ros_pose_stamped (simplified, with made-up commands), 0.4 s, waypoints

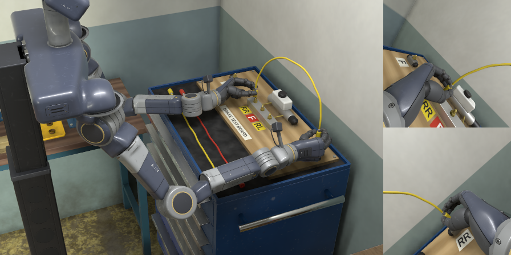R 758 -217 87, 69 71 -15, 73 -68 13, 9, tips 16 35 124, 23 59 125, 6 60 125, -10 43 56, -22 42 51. L 679 86 86, 89 -43 -15, -45 -89 -13, 9, tips 16 -35 124, 24 -59 125, 6 -60 126, -10 -43 56, -22 -42 51. Base. Camera -105 -1406 1124, 28 76 -58, 94 -35 -1
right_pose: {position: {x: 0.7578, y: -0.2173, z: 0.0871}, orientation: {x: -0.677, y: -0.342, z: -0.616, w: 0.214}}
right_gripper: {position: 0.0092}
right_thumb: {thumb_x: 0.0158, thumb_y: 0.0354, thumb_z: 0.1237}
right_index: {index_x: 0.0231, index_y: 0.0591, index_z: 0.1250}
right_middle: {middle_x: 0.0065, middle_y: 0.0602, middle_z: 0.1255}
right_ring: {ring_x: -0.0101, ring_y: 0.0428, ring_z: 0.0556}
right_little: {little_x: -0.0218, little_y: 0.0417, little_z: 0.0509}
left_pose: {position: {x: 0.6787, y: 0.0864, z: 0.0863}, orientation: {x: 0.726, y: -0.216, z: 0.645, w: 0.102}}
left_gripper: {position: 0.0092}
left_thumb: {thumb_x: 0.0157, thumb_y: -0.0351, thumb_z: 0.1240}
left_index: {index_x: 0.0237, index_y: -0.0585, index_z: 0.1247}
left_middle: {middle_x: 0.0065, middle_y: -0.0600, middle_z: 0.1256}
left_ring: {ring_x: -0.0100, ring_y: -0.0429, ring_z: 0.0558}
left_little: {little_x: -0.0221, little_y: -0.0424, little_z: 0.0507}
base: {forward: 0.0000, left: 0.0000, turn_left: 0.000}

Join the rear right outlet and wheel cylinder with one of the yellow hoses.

right_pose: {position: {x: 0.7575, y: -0.2155, z: 0.0870}, orientation: {x: -0.677, y: -0.342, z: -0.615, w: 0.214}}
right_gripper: {position: 0.0000}
right_thumb: {thumb_x: 0.0169, thumb_y: 0.0483, thumb_z: 0.1195}
right_index: {index_x: 0.0222, index_y: 0.0530, index_z: 0.1230}
right_middle: {middle_x: 0.0059, middle_y: 0.0525, middle_z: 0.1223}
right_ring: {ring_x: -0.0101, ring_y: 0.0426, ring_z: 0.0557}
right_little: {little_x: -0.0211, little_y: 0.0409, little_z: 0.0518}
left_pose: {position: {x: 0.6793, y: 0.0868, z: 0.0868}, orientation: {x: 0.726, y: -0.217, z: 0.645, w: 0.102}}
left_gripper: {position: 0.0000}
left_thumb: {thumb_x: 0.0160, thumb_y: -0.0485, thumb_z: 0.1198}
left_index: {index_x: 0.0226, index_y: -0.0526, index_z: 0.1226}
left_middle: {middle_x: 0.0060, middle_y: -0.0524, middle_z: 0.1221}
left_ring: {ring_x: -0.0101, ring_y: -0.0432, ring_z: 0.0557}
left_little: {little_x: -0.0218, little_y: -0.0424, little_z: 0.0506}
